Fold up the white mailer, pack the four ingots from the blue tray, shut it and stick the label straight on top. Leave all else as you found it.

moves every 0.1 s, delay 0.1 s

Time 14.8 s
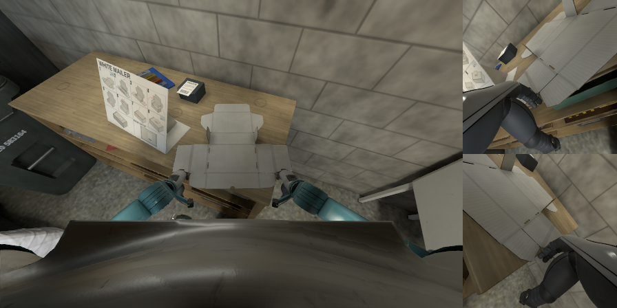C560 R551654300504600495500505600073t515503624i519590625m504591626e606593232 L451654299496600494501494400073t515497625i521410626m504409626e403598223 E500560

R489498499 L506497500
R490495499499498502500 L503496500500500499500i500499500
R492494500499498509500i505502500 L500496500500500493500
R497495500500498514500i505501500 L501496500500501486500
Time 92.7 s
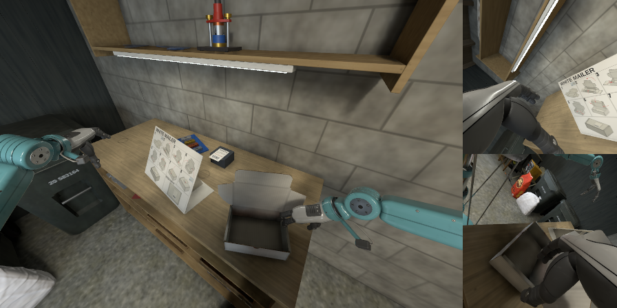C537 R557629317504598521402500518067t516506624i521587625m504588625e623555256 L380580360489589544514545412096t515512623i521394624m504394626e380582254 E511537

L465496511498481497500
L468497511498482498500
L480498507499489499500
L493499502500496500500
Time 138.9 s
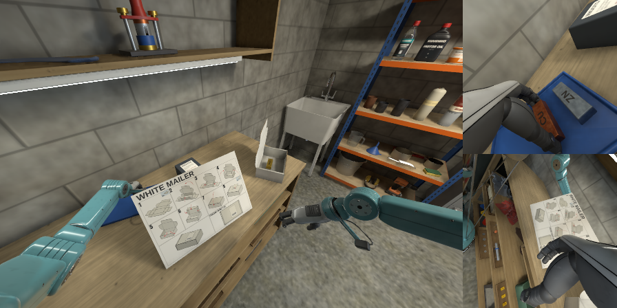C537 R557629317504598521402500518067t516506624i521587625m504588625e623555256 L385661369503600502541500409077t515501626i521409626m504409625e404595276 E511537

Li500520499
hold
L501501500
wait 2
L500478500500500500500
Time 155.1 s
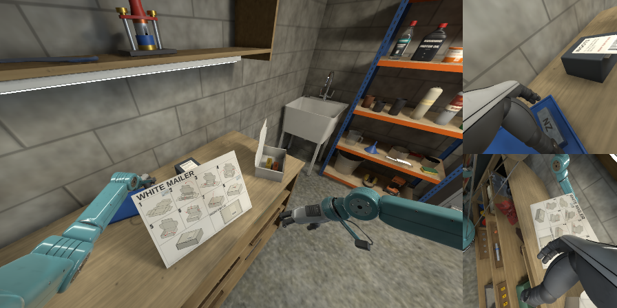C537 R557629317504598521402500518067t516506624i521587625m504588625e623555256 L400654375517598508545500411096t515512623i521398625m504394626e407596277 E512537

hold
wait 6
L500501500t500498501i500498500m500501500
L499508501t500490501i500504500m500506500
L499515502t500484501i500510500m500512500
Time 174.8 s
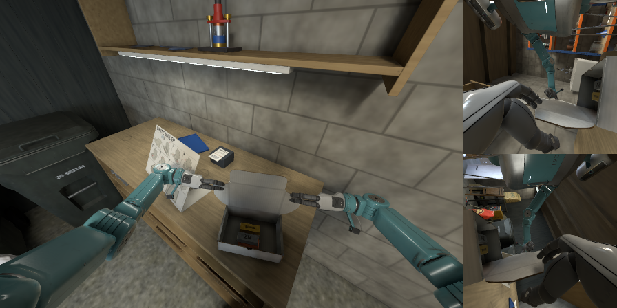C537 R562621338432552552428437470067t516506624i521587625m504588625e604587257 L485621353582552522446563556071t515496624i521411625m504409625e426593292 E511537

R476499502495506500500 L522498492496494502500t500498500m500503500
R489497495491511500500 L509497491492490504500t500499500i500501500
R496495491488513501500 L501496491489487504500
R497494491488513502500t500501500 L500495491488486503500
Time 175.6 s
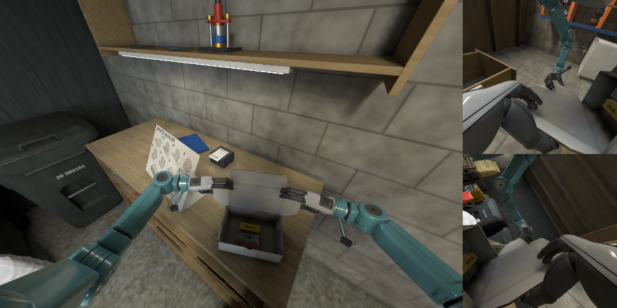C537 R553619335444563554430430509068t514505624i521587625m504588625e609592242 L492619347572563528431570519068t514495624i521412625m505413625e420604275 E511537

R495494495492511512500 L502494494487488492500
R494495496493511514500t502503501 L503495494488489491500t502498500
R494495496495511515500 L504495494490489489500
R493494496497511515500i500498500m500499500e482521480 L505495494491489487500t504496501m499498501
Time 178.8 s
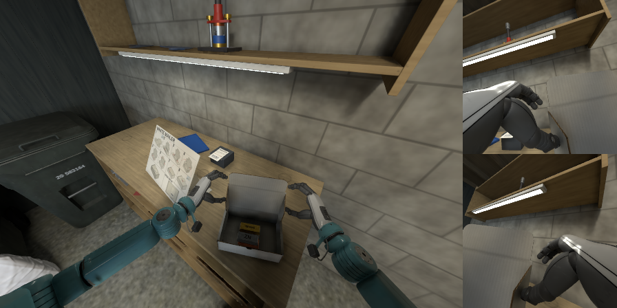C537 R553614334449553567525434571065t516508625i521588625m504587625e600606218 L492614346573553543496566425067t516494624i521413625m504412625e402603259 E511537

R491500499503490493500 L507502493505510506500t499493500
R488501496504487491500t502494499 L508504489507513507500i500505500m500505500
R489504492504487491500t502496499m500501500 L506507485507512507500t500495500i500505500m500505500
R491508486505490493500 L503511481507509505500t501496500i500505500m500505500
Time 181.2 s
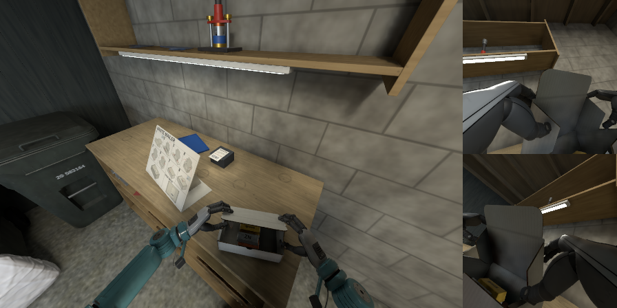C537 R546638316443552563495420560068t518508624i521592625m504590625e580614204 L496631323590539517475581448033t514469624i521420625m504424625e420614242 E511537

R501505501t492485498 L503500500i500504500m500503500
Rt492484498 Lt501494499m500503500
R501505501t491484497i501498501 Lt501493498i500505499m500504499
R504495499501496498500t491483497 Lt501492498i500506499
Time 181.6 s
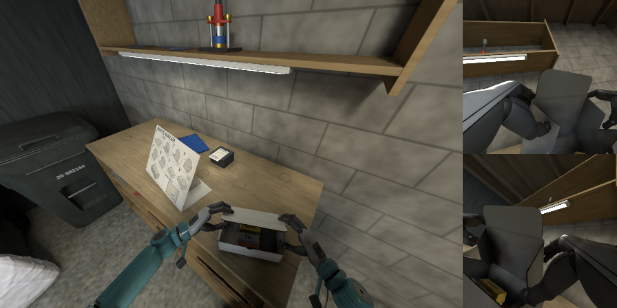C537 R546637316442552564495420560069t517507625i521590625m504590625e580614205 L497631323590539518475581448029t514468624i521422625m504425625e421614242 E511537

R508480497503490498500t491483497 Lt501492498i500507499m501505499
R511468497504486498500t493485497i500501500e538487509 Lt501492498
R510463497505485499500t502502500e540484511 Lt501492498i500507500m500505500
R508462498504488499500t506510502e533485511 Lt501491497i500507499
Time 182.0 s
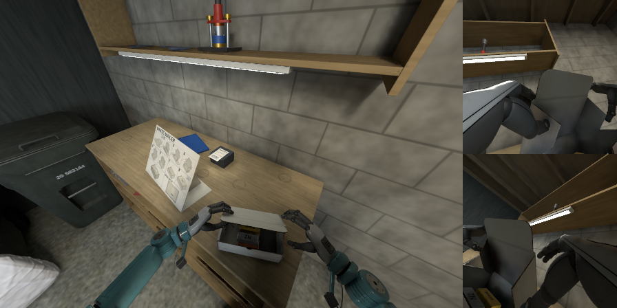C537 R549628315435551556484418556085t508490622i522590626m504590625e589611206 L497631323590539518475581448023t514464623i520425625m504428624e421614241 E511537

R504461502502492499500t506512502 Lt501491497i500508499m500505499
R501461505501496500500 Lt500490497i500509498m500506499
R500462507 Li500509498
R493466507 Lt500491497i500509498m500506499
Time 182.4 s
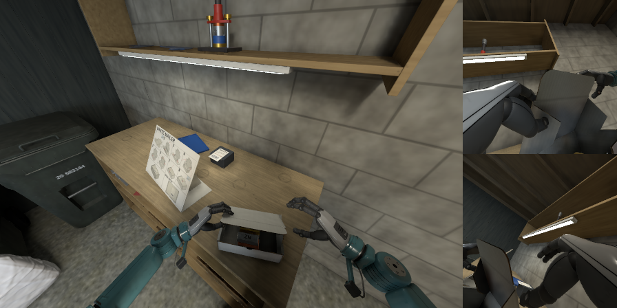C537 R550612315430550551478417551073t514502624i521590626m504590625e601605210 L497631323590539517475581448014t515459622i521428624m504431624e421614241 E511537

R482472506 Lt501491497i500509499m501506499
R469480504e509494514 Lt501490496i500510498
R458488502 Lt501489496i500510498m500506499
R451492501 Lt500489496i500510497m500506498
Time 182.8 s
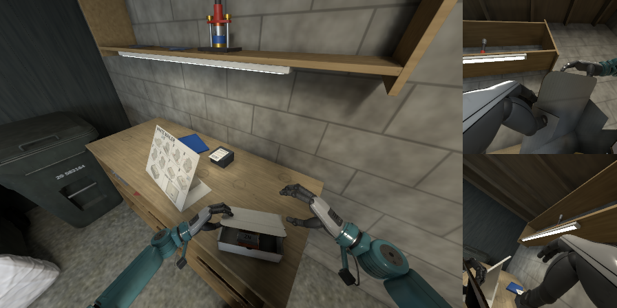C537 R540601318430550551478417551073t514503624i521590626m504590625e607601215 L497631323590539518475581448007t515455621i521433624m505435624e421614241 E512537

R450493501 Lt500489496i500510497m500506498
R464495501 Lt500489496i500510497m500506498
R484498500 Lt501488495i500511497
Lt501487494i499512496m500507498
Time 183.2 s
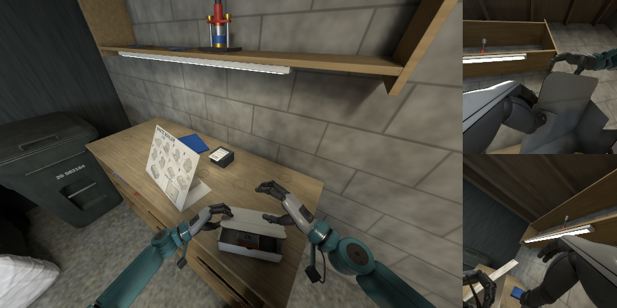C537 R523599318430550551479417551073t514503624i521590626m504590625e607600225 L497631323590539517475581448002t515453621i521435624m504437623e421614241 E512537

Lt501486494i499513496m500508498
Lt501485493
R488509494 Li500514496
R473521485 Lt501484493m501508497
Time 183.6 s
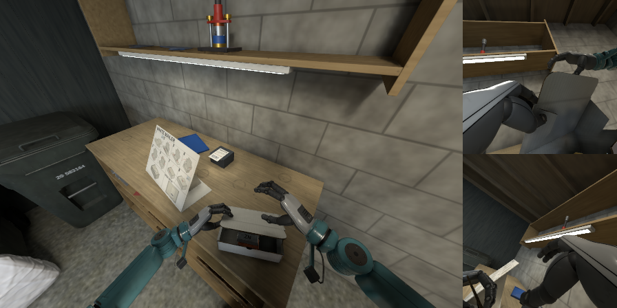C537 R523599317430549551479417551073t514503624i521590626m504590625e607600226 L497631323590539518475581448001t515453621i521436624m504438624e421614242 E512537

R465529479 L500501500
R468530479 Lt501483492i499514495m501509497
R478529484e461520472
R490530489t502497500e463515472 Lt501481491
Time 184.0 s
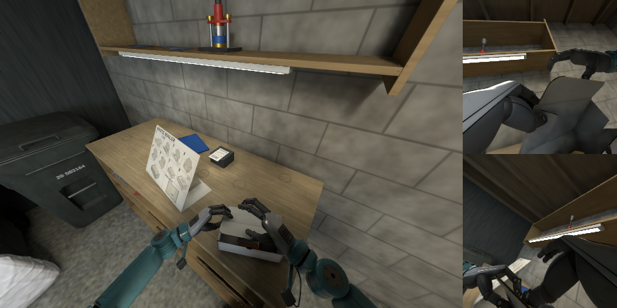C537 R510610309430549551479417551069t513507624i521590626m504590625e595609218 L497631323590540517474581447001t515455622i522438624m505439624e421614241 E512537

R497530496t503494500e464512477 Lt501479490i499510496m500507497
R500531501t503492500e467510486
R502529508t503489500e473508496 L501495501501500499500t502477489m500506497
R502527513t502487500e477506505 L501494500i500509497
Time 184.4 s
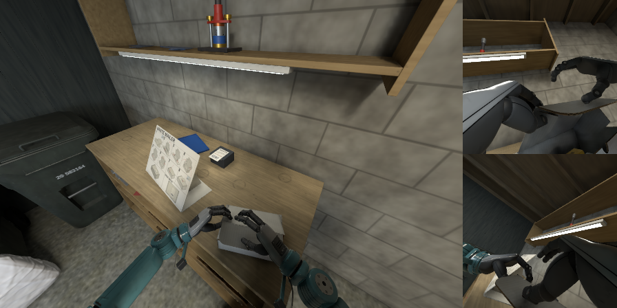C537 R509622308430549551478417551065t516510624i521590626m504590625e581614209 L497632323590540517474581447001t513456623i521440623m505440624e421614241 E511537

R504522517t499487499
R505516520t496490499 Lt503478490
R505511520t495493499 L500499497t503479490
R505509517t494496499 L500501496502501499500t503478490i499512496m500508497
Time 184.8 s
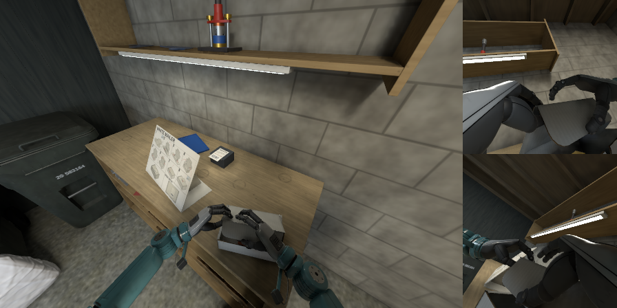C537 R510630315429549551479417551076t520499624i521590626m504590625e573616213 L497631323590540518475581448001t513455623i521438624m505439624e421614241 E511537

R504510511t492498499 L500505494503501499500
R502512505t490500500 L499510492505501499500
R501513499t488501500 L499514490506501499500
R500513495t487504500 L499516491506501499500
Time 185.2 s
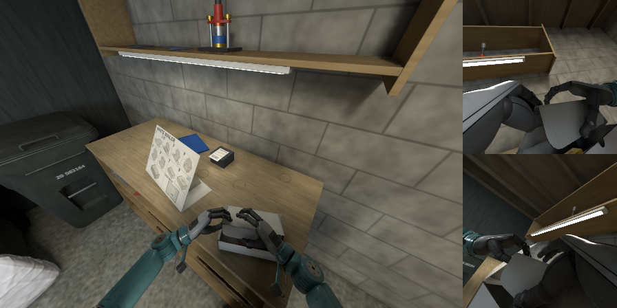C537 R510634318429550550479417552079t520496624i521590626m504590625e570617216 L497634321591537519475585453001t512455623i521438624m504439624e423615241 E512537

R500509495t489505500 L499512493
Rt490506500 L500506495501500500500i500513495m500510496
R502501500
Rt493504499
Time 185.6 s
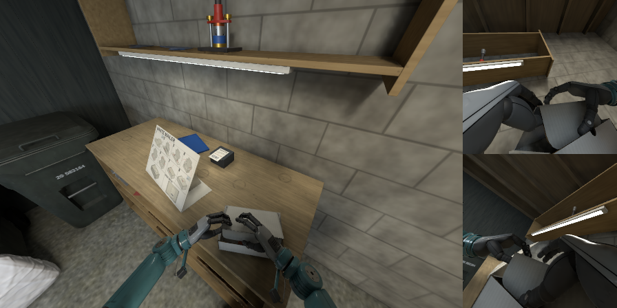C537 R510637316429550551479417552075t514500624i521590626m504590625e568617215 L496637319592535520476587457001t512454623i521437624m504438625e426615241 E511537

Rt493504499 L500503497t504482492i499512496m501510496
Rt494505499 L499503498501503505500t502492496i500506498m500505498
L498503500503508510500t500501500i500499500m499500500
R503499501501499499500 L496503502503511513500m500499500
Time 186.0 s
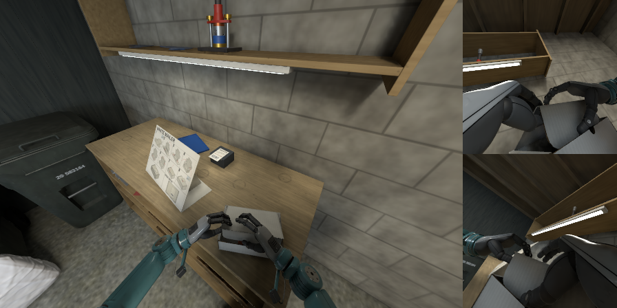C537 R510638316430550551479417552074t513502624i521590626m504590625e567617215 L496637319591538518471587460002t512454623i521437624m504438624e425615241 E511537

R503498501t496504500 L495503503504511514500t499501500i500499500m500498500
R503498501 L495503505504510514500t500501500i500500499m500498500
R503498501t497504500 L495503506504510513500t499502499i500500499m500498499e481489525
Rt498504500 L495503506504511513500t501517500i500493500m500492500
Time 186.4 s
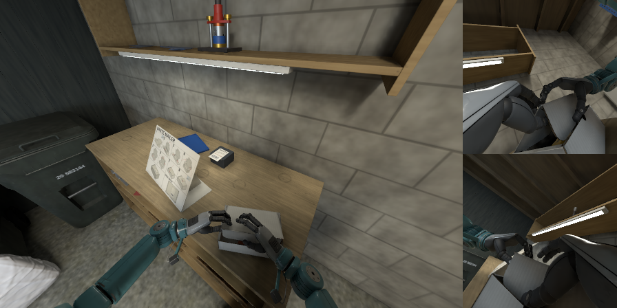C537 R510637316429550550478417551072t512503624i521590626m504590625e568617215 L494638320584554507450582471012t513459624i521430625m504433625e417612250 E511537

R503499501500499500500t498503500 L495503505504511514500t502524500i500487500m501487500
Rt499503500 L496502505504511514500t503524500i499487500m501486500
R503498501 L497501504504511513500t502511500i499490500m500495500
R503498501501499500500 L497500504505511513500t501501500i499494500m500502500
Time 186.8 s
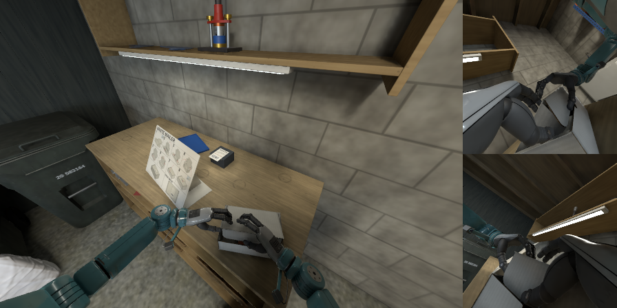C537 R511637315429550549478417551071t514504624i521590626m504590625e569617215 L492639322572569498432571485049t515482624i521416625m504419625e411607260 E512537

Rt498501501 L497500504505511513500i500499500m500506500
R503499501 L497501504504511513500t500498501i500502500m500507500
Rt498501500 L497502504504510513500i501504501m500509500
L497503503503507509500i501504500m500509499
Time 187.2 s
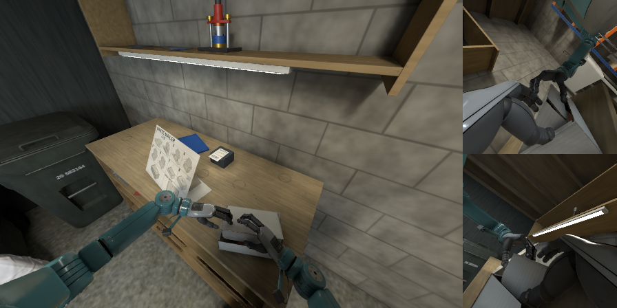C537 R511637315428550549477417551073t515503625i521590626m504590625e569617215 L490640323558581493419558502049t515481624i521413625m504420626e409602269 E511537

R502498501500499499500t498502500 Li501504500m500510499
L499503500500501502500i500504500m500510498
R501499501t498503500
Li500503500m501509498
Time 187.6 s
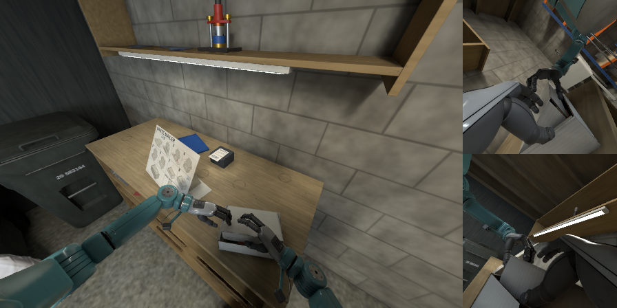C537 R512637315428550549477417551074t515502625i521590626m504590625e570617215 L490640324553585492416553507046t515481625i521417625m503424626e409600273 E512537

R500499500t498504500 L499505498m501509498
R500499499 L499510497
R504495494 L499514495
R512488484 L498518495
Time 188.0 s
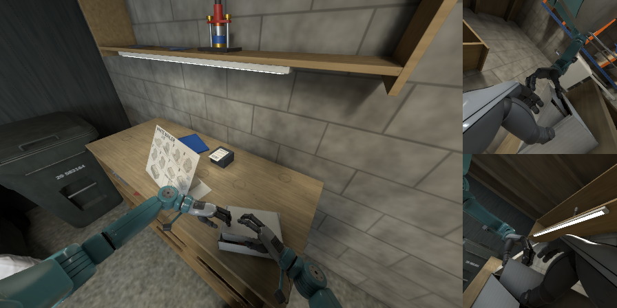C537 R512637315428550549477417551074t514502624i521590626m504590625e570617215 L490641324553585492416553507044t515481625i521419625m504425625e409601273 E511537

R521482478t499505500 L499519495
R528481480e528492477 L499517496i500501500
R531482483t501499500e528490481 L500514498i500502500
R532483485e526489482 L500514499i500504500m501502499
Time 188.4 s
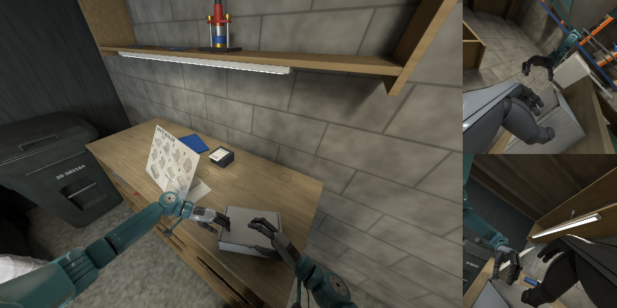C537 R522630307429550549476417551069t514506624i521590626m504590625e579614207 L489648322552585492415553507041t515481625i521420625m504430624e411602272 E511537

R527485488t501497500e520490486 L500513499i500504500m501500500
R514492494t501498500e510495492 Li500505500m500500501
R504498499e502499498 Lm499500502
Re500501500 Li500502500m499501503
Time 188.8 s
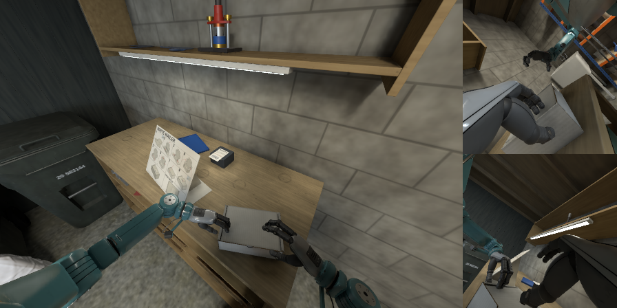C537 R531625303428550548476417551072t515503624i521590626m504590625e587611201 L489650323554584493416554507039t515480625i521425625m505428622e412603272 E511537

Lm499500503
R509501501500503501500t500504500i500497500m500495500 L501505499t500498500m500498503
R529502501500510501500t500510500i500491500m500490500 L502494499t500493499i500503500m500498502
R545502499501515501500t500511500i500490500m500488500 L502482499499500503500t500492499i500504500m500499502
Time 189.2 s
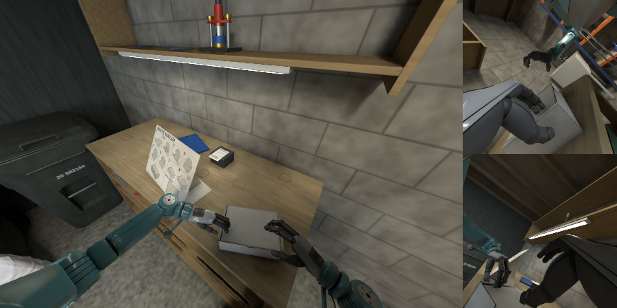C537 R534625303430550551479417551069t515505625i521589626m504588625e587610200 L489649322553584493416554507038t515480625i521426625m504427624e412603271 E511537

R552501498501517501500t500511500i500490500m500488500e493495477 L502474498501500504500t500501500i500501500m500501501
R552501498501517501500t500510500i500489500m500488500e492495480 L501476496503499506500i500499500
R551502499501518500500t500509500i500493500m500495500e489497484 L501483494504498510500i500498500
R551502499501518500500t500502500i500494500m500496500 L501488492505498513500
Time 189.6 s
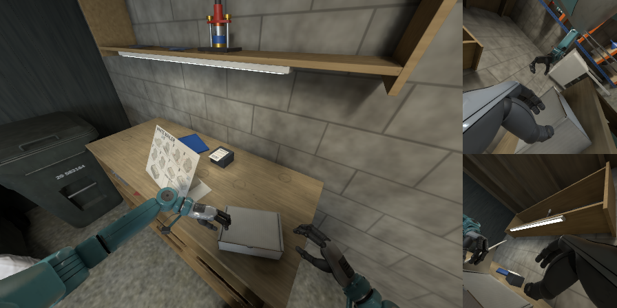C537 R556625303444548567493416554041t515518625i521575626m504573625e584609191 L489640321546588495412547507036t515478624i521428625m504427626e407600271 E511537

R552502499500518501500t500503500i500496500m500498500 L502490491506498514500
R552502500500518501500t500501500 L502490491507498515500e488486508
R551502500501518501500t501508498i499494498m500497499 L503490491507498515500
R551501500501518501500t500501500i500499500m500499500e490503501 L502491491507498515500
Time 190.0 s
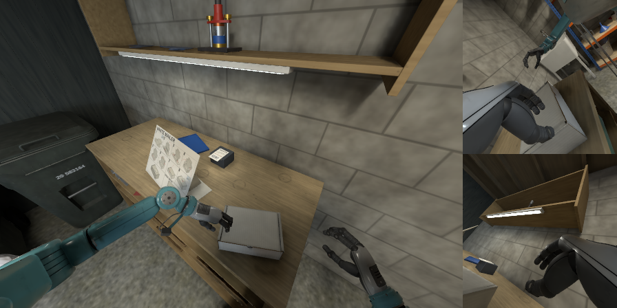C537 R579626303462547580507416553033t515522625i521570626m504570625e579609187 L489636317526596505404526508037t515479625i521427625m504427626e401595273 E511537

R551501500501518501500t500501500i500501500e492503503 L502492491507497515500
R551501500501518501500m500501501 L502492492506497512500
R551502500500518500500m500501500 L502495496503499507500
R551502500500518500500 L500499500501500502500
